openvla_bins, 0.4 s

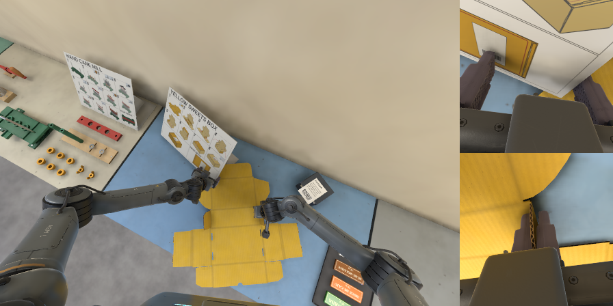R 143 284 874, -9 34 94, 100 1 10, 8. L -104 108 917, 20 -16 97, 88 47 -10, 94. Base. Camera 944, 0 -36 -93

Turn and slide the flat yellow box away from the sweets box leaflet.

128 127 128 127 128 130 1 129 126 128 128 127 126 254 128 128 128
